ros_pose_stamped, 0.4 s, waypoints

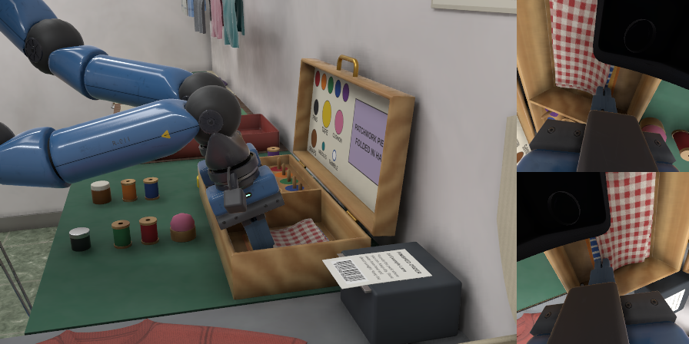R 597 -307 801, 30 0 -96, 96 0 30, 2. L 597 -180 801, 29 0 -96, -96 0 -29, 2. Base. Camera 453 -1056 1177, 17 94 -31, 98 -19 -3
right_pose: {position: {x: 0.5973, y: -0.3069, z: 0.8008}, orientation: {x: 0.699, y: 0.700, z: 0.105, w: 0.106}}
right_gripper: {position: 0.0019}
left_pose: {position: {x: 0.5969, y: -0.1801, z: 0.8009}, orientation: {x: -0.698, y: 0.700, z: -0.105, w: 0.105}}
left_gripper: {position: 0.0019}
base: {forward: 0.0000, left: 0.0000, turn_left: 0.000}

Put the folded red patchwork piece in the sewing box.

right_pose: {position: {x: 0.5972, y: -0.3076, z: 0.8020}, orientation: {x: 0.699, y: 0.700, z: 0.105, w: 0.104}}
right_gripper: {position: 0.0239}
left_pose: {position: {x: 0.5962, y: -0.1794, z: 0.8019}, orientation: {x: -0.698, y: 0.700, z: -0.105, w: 0.105}}
left_gripper: {position: 0.0238}
base: {forward: 0.0002, left: 0.0000, turn_left: 0.000}
